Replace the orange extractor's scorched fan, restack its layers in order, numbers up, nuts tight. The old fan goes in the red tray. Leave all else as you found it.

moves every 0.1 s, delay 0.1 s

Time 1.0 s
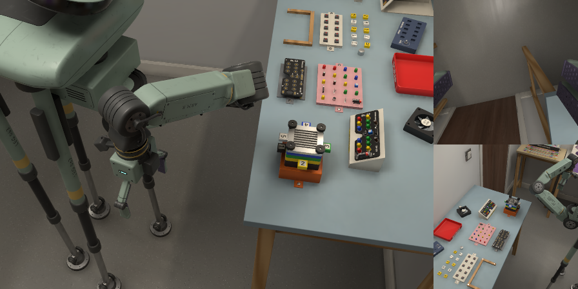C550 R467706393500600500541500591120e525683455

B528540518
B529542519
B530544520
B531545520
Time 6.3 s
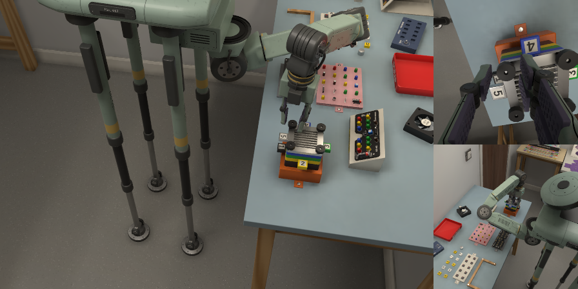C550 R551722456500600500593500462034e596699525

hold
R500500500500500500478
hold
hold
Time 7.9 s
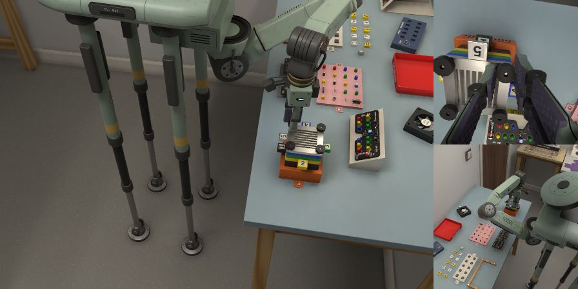C550 R551722456500600500471500596022e588683536

R500500501500437500500e500500500
R500500501500438500500e498497502
R500500500500439500500e500500500
R500500500500438500500e501501499
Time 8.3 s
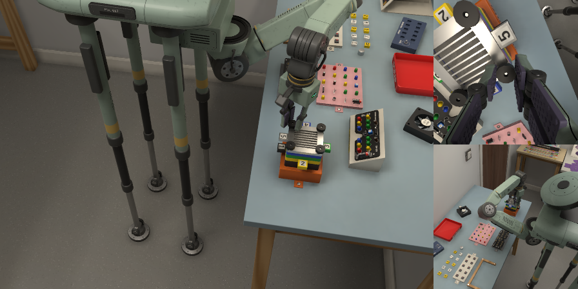C550 R551722456500600500412500548022e588682536

R500500500500437500504e500500500
R500500500500438500500e499499501
R500500500500438500500e499499501
R500500500500438500500e500500501
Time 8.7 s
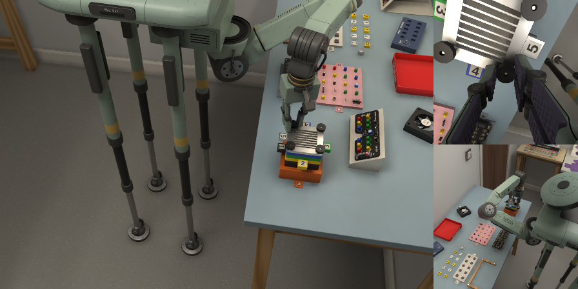C550 R551722456500600500408500461022e587682536

R500500500500437500500e502502499
R500500500500438500500e502502499
R500500500500437499500e500500500
R500500500500437499500e498498501
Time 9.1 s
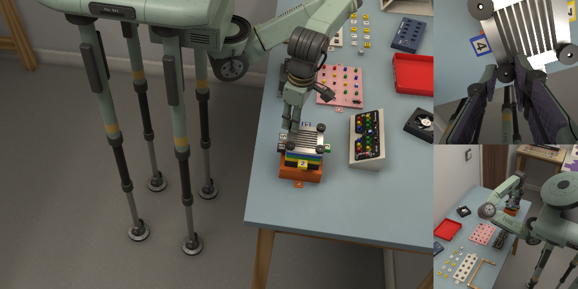C550 R551722456500600500473500404022e588682536

R500500500500438500500e498497502
R500500500500438500500e496493504
R500500500500442500500e489484509
R500500500500463500500
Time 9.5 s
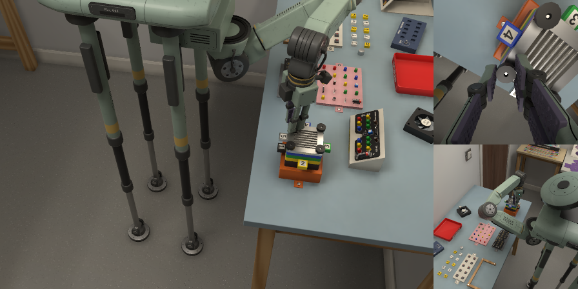C550 R551722456500600500563500423022e585679538

R500500500500486499500
hold
hold
R500500500500525500510
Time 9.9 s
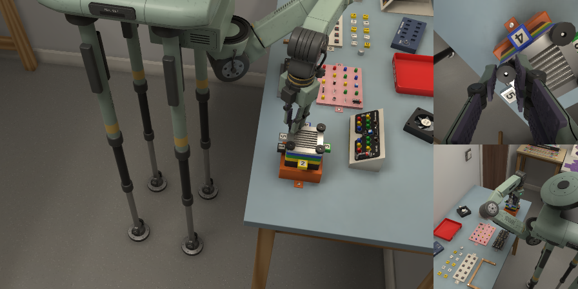C550 R551722456500600500567500426022e584677539

R500500500500550500509e522532484
R500500500500563500500
R500501500500562500500
R500500500500562500500e512524484
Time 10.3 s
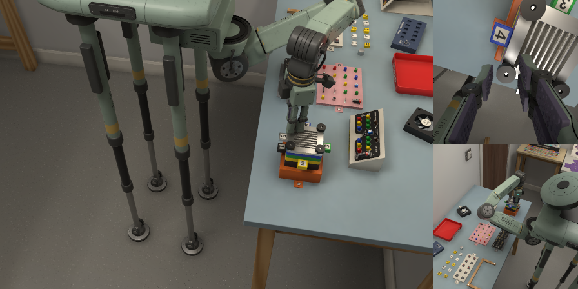C550 R551722456500600500495500400031e592690531

R500500499500562500500e504509493
R500500500500562500500e500500499
R500500500500562500500e500500501
R500500500500562500500e500500499
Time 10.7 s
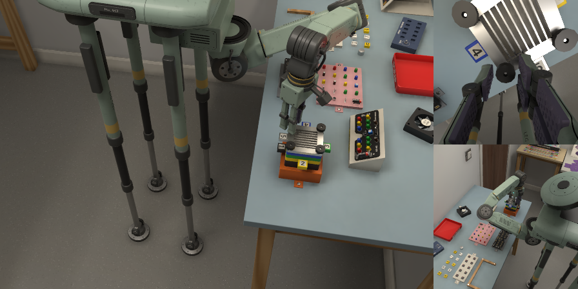C550 R551722456500600500419500442031e593693529

R500500500500562499500e498496501
R500500500500562499500e498496502
R500500500500561500500e500500500
R500500500500561501500e501502499
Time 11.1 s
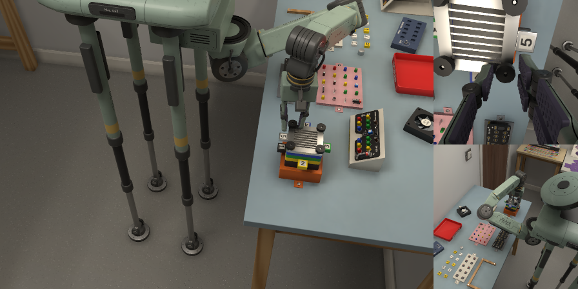C550 R551722456500600500404500528031e593692529

R500500500500562500500e500501498
R500500500500562500500e500501499
R500500500500561500500e499499500
R500500500500562500500e499499500
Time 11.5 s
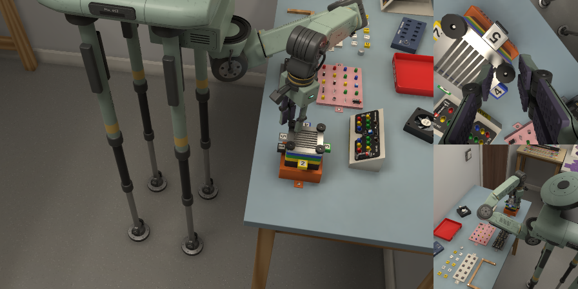C550 R551722456500600500472500596031e593693529

R500500500500563500500e500500500
R500500500500562500500e500500499
R500500500500561500500e501502498
R500500500500562499500e501502498
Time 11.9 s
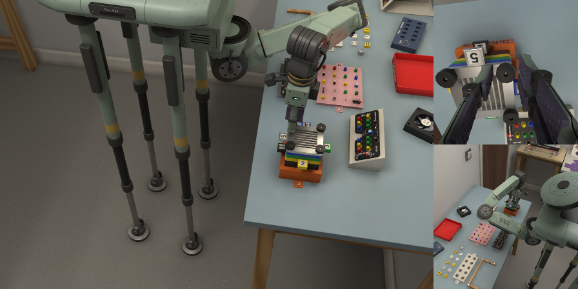C550 R551722456500600500548500588031e593693529

R500500500500562500500e500501498
R500500500501561500500e500500499
R500500500500553500487e497494503
R500500500500512500500e491480513
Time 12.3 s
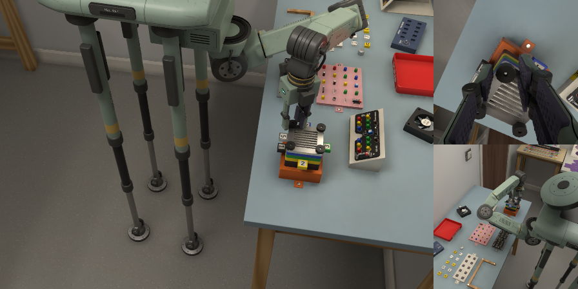C550 R551722456500600500598500522031e593693529

R500500501500468500500
R500500500500442500500e483469519
R501500500500438500500e491486509
R500500500500436500500e497496502
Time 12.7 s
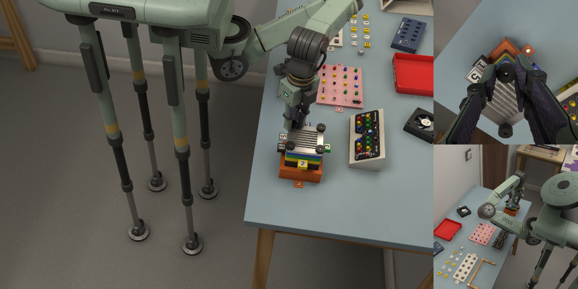C550 R551722456500600500557500582022e588683535

R500500500500438500493e499499500
R500500500500438500504e498497502
R500500501500438500500e501501500
R500500501500438500500e501502499
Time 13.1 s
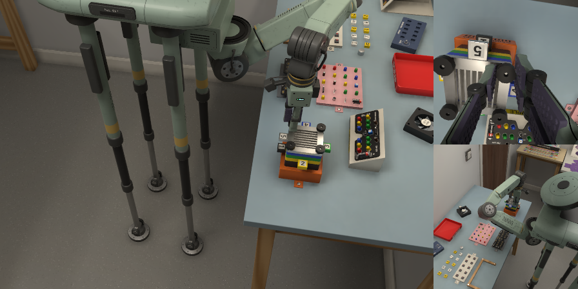C550 R551722456500600500481500598022e588682536

R500500501500439500500e500500500
R500500500500438500500e499499501
R500500500500438500500e499499500
R500500500500438500500e500500500
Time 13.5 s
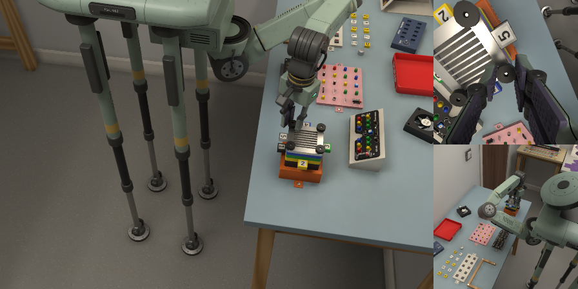C550 R551722456500600500407500536022e587682536

R500500500500438500500e501502499
R500500500500439500500e501502499
R500500500500439500500e500500499
R500500500500438500500e499497500
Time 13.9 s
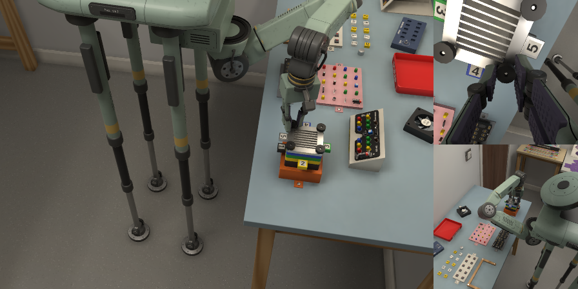C550 R551722456500600500413500452022e588683536

R500500500500437500500e501501499
R500500500500437500500e501502499
R500500500500438500500e499499500
R500500500500437500500e498497501
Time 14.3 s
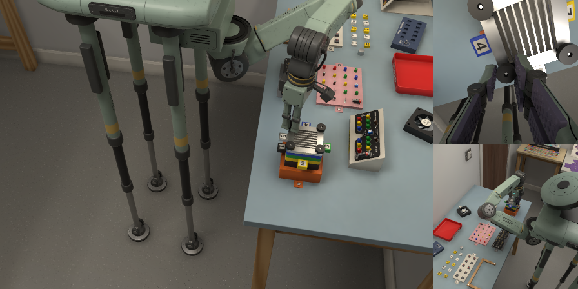C550 R551722456500600500484500401022e588682536

R500500500500438500500e497496502
R500500500500437500500e496494502
R500500500500443500500e492488506
R500500500500462500500
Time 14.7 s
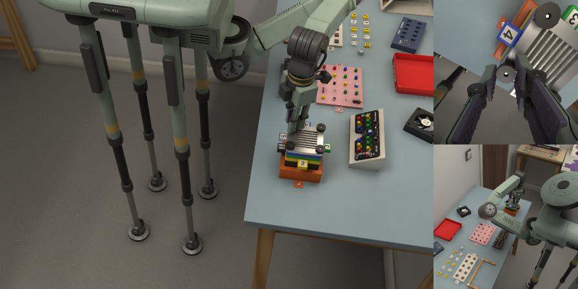C550 R551722456500600500557500418022e586679537

hold
hold
hold
R500500500500525500510e512517490
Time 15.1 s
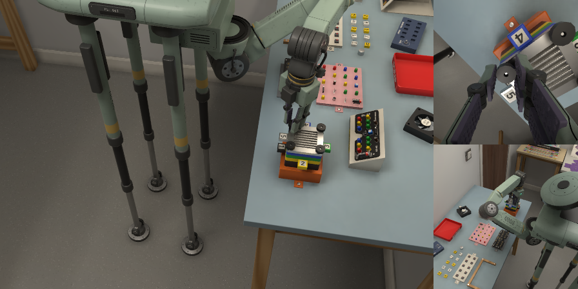C550 R551722456500600500567500426022e584678538

R500500500500550500509
R500500500500561500500e522538476
R500500500500562499500e517533478
R500500499500562500500e509520486
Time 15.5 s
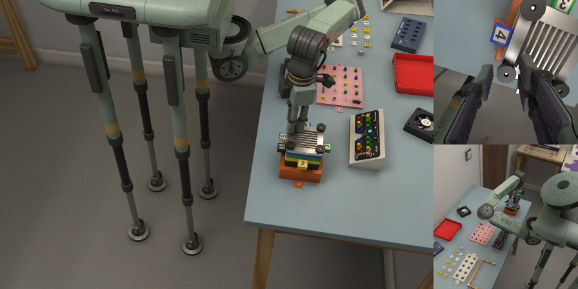C550 R551722456500600500494500400031e593691530

R500500500501562500500e503506494
R500500500501562500500e500500498
R500500500500562500500e499498501
R500501500500563500500e498496503
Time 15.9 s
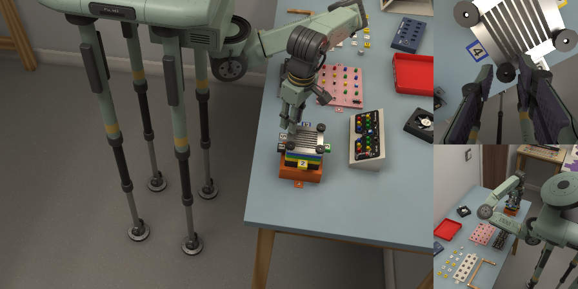C550 R551722456500600500418500442031e593693529

R500500500500562500500e499496503
R500500500500562500500e499498501
R500500500500562500500e500500500
R500500500500562500500e500501500
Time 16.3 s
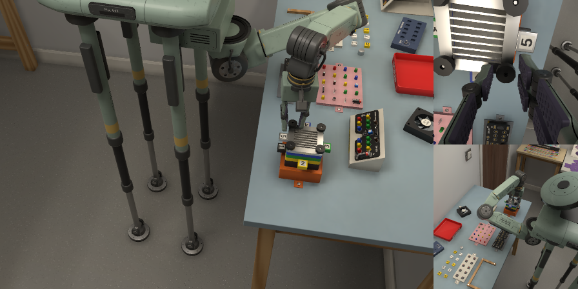C550 R551722456500600500404500528031e593692529

R500500500500561500500e501502499
R500500500500562500500e501502499
R500500500500563500500e501502499
R500500500500563500500e500501499
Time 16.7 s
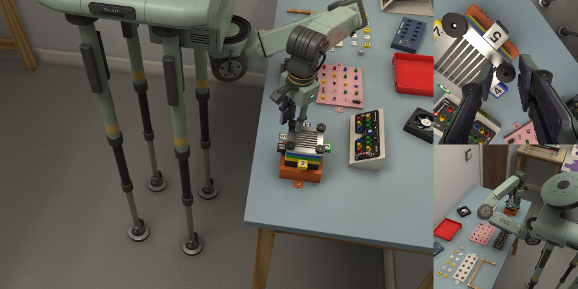C550 R551722456500600500461500592031e593693529

R500500500500562500500e500500500
R500500500501562500500e500499500
R500500500501561500500e500499500
R500500500500562500500e500501499
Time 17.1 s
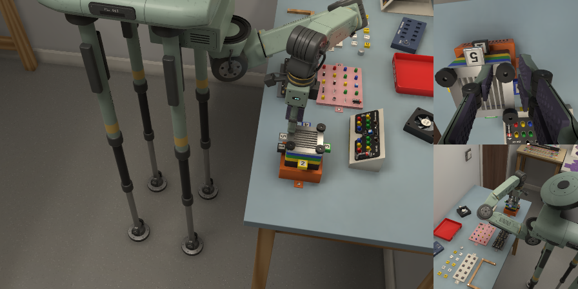C550 R551722456500600500548500588031e593693529

R500500500500562500500e499498502
R500500500500563500500e498496502
R500500500500555500487e499498501
R500500500500513500500
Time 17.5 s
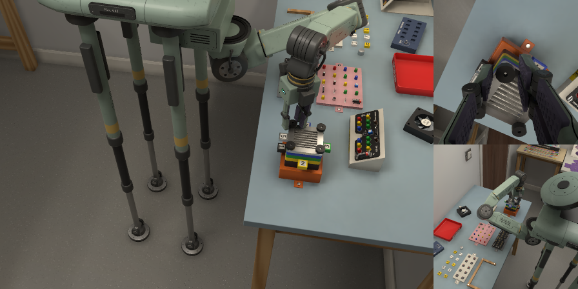C550 R551722456500600500598500521031e593692530

R500500500500467500500e487475516
R500499500500442500500
R500499500500437500500e486476515
R500499501500437500500e496493504
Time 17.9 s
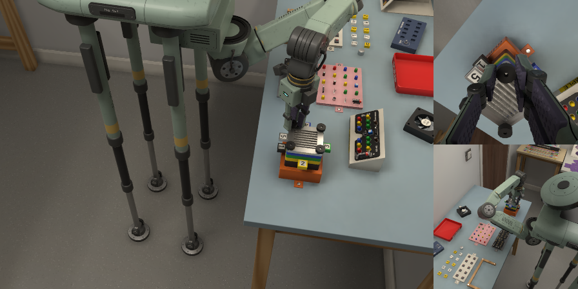C550 R551722456500600500566500575022e587682536

R500499501500438500493e500500499
R500499501500437500504e500500499
R500499501500439500500e499499500
R500499501500437500500e500500500
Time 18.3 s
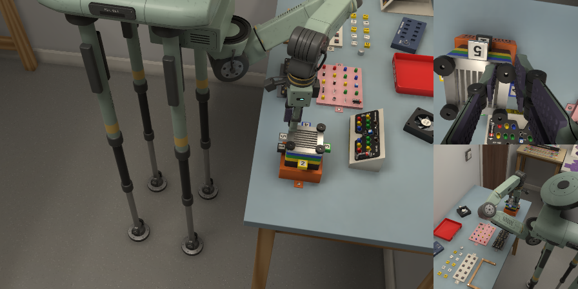C550 R551722456500600500482500598022e587682536

R500499501500438500500e501502498
R500499501500438500500e501502498
R500499500500439500500e500500500
R500499500500438500500e498497501
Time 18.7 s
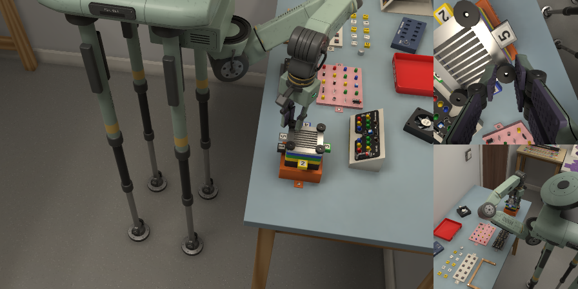C550 R551722456500600500407500537022e588683536

R500499500500438500500e501501499
R500499500500438500500e501501499
R500499500500439500500e499499500
R500499500500437500500e497496501
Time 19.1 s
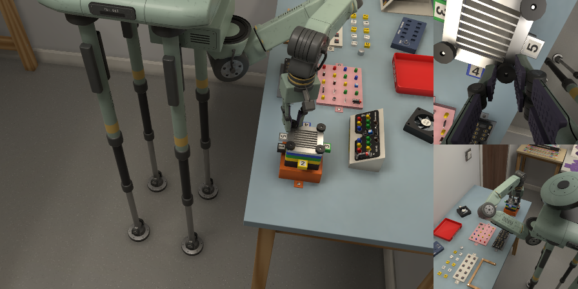C550 R551722456500600500408500462022e588682536

R500499500500436500500e500500499
R500499500500438500500e501501499
R500499500500437500500e500500499
R500499500500438500500e499498500
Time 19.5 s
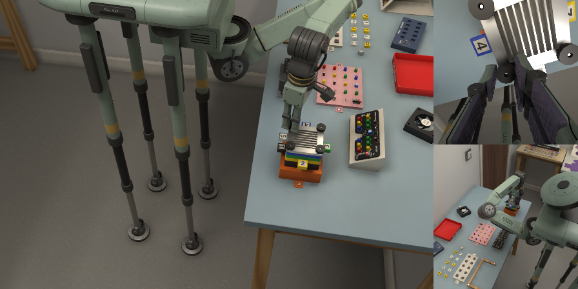C550 R551722456500600500473500404022e588682536

R500499500500437500500e499498500
R500499500500438500500e493490505
R500499500500442500500e492489505
R500499500500463499500e496494502
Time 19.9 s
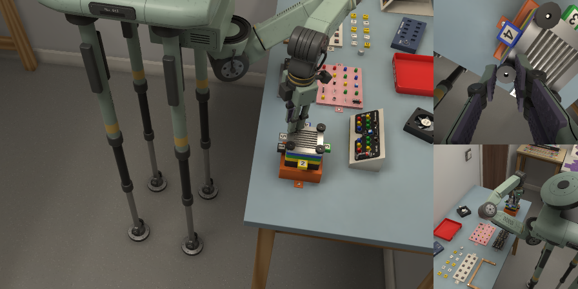C550 R551722456500600500557500418022e586680537

R500499500500486500500
R500499500500497500500
hold
hold
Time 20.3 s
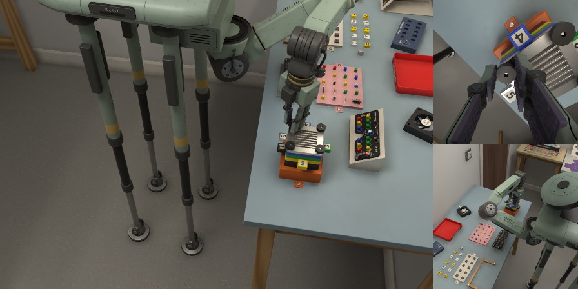C550 R551722456500600500567500426022e586679537

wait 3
R500498500
hold
hold
R500498500500525500510
R500498500500550500509e518529482
R500498500500561500500
R500498499500562500500e515528480
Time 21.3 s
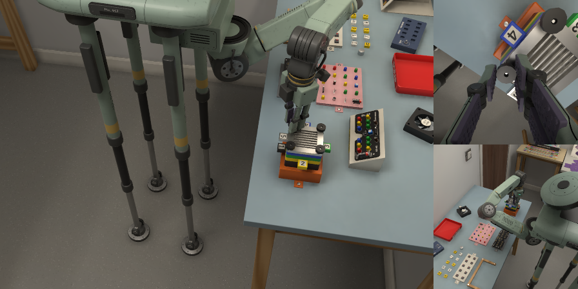C550 R551722456500600500529500404028e591689532

R500500499500563500500e508516488
R500501500500562500500e502506496
R500501501500563499500e499499501
R500500500500562499500e498496502
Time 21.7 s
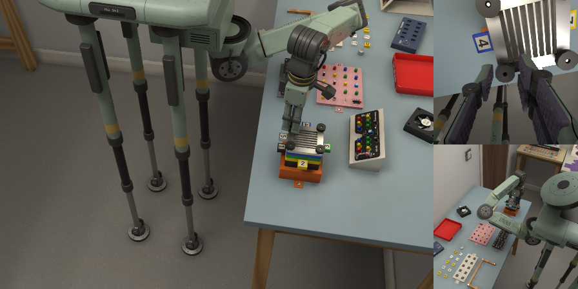C550 R551722456500600500443500418031e593693529

R500500500500563500500e499498500
R500500500501562500500e501501499
R500500500500562500500e501502499
R500500500500562500500e500500500
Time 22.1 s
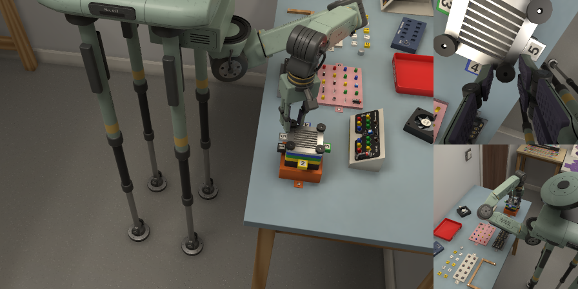C550 R551722456500600500400500495031e593693529

R500500500500562500500e499499501
R500500500500562500500e500500501
R500500500500563500500e500501499
R500500500501562500500e501501498
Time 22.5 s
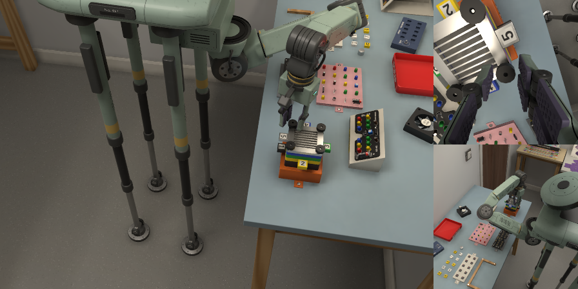C550 R551722456500600500442500581031e593693529

R500500500501562500500e501502498
R500500500500561500500e499498501
R500500500500561500500e499497503
R500500500500563500500e499498501
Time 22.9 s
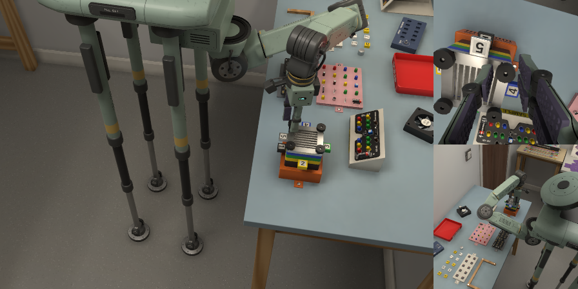C550 R551722456500600500527500596031e593692529

R500500500500562500500e500500500
R500500500500561500500e500500500
R500500500500562500500e500500500
R500500500500555500487e502505497
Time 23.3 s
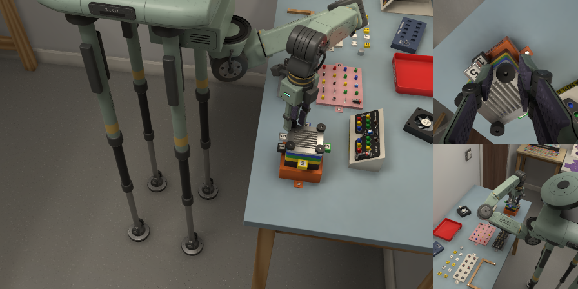C550 R551722456500600500587500550031e593693529

R500500500500514500500
R500500500500467500500e488476515
R500500500500442500500
R500500500500438500500e485474515
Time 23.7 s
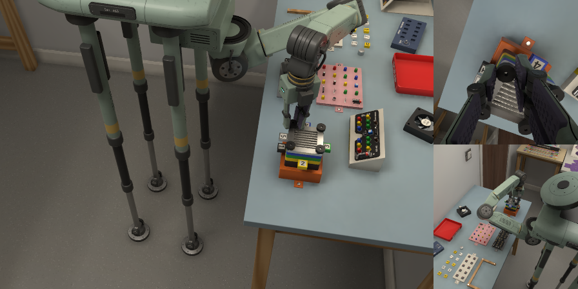C550 R551722456500600500587500549022e589685534

R500500500500437500500e493488506
R500500500500439500494e498496502
R500500500500439500500e501501499
R499500500500438500500e501502499
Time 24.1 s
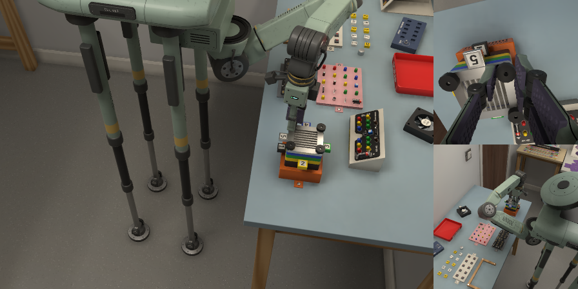C550 R551722456500600500515500599022e588682535

R499500500500438500500e500500500
R499500500500437500500e498497502
R499500500500438500500e501501500
R499500500500437500500e501502499
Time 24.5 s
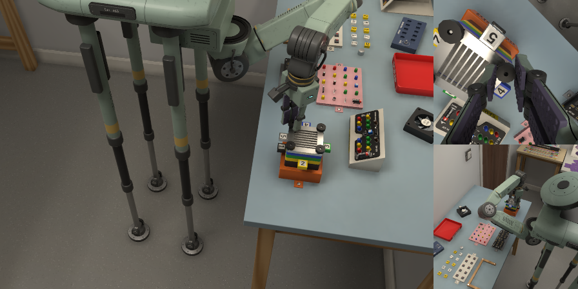C550 R551722456500600500424500565022e587682535

R499500500499438500500e500500501
R499500500499438500500e498497502
R499500500500439500500e500500500
R499500500500437500500e501501499
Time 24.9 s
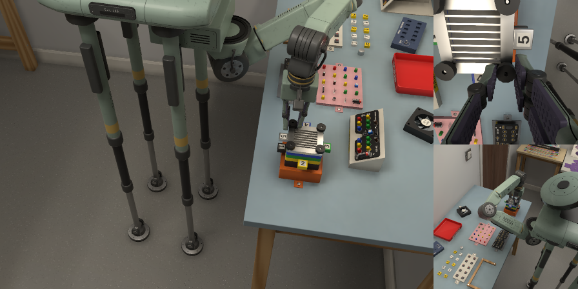C550 R551722456500600500400500493022e587682536

R499500499500438500500e501501499
R500500499500438500500e500500500
R500500499500438500500e500500500
R500500499500438500500e501501499
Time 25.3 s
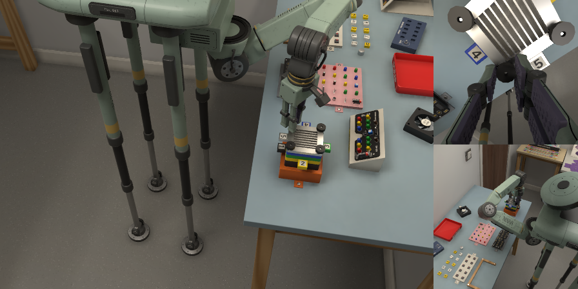C550 R551722456500600500452500412022e587682536

R500500499500437500500e501501499
R500500500500437499500e500500500
R500500500500438499500e494491505
R500500500500442500500
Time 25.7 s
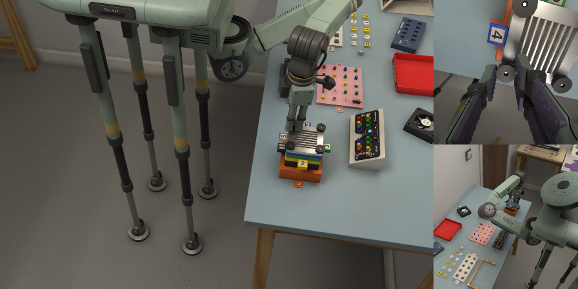C550 R551722456500600500528500404022e587681536

R500500500500462500500e487481510
R500500500500485500500
hold
hold
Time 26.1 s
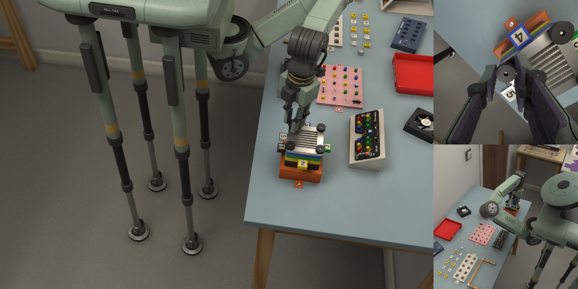C550 R551722456500600500567500426022e583676539

R500500500500525500510
R500500500500550500509e521531483
R500500499500562500500
R500500499500562500500
